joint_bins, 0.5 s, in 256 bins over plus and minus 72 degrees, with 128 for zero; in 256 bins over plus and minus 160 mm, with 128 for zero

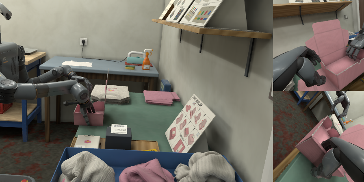R joints 52 55 -55 97 93 -54 -58, 613 -115 27, 29 0 -96, -7 100 -2, 51, tips 16 13 123, 27 81 125, 6 80 124, -16 81 121. L joints -6 32 -9 135 33 -52 29, 530 165 115, 32 -49 -81, -91 8 -41, 46, tips 17 -16 124, 26 -78 125, 6 -78 124, -15 -78 121. Torso joints 587. Base. Camera 848 -1640 626, 1 97 -26, 100 1 8

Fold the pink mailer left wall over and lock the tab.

139 114 125 105 141 103 133 136 128 128 128 128 128 128 128 128 128 128 128 128 101 94 120 132 77 139 164 121 128 128 128 128 128 128 128 128 128 128 128 128 128 128 128 128
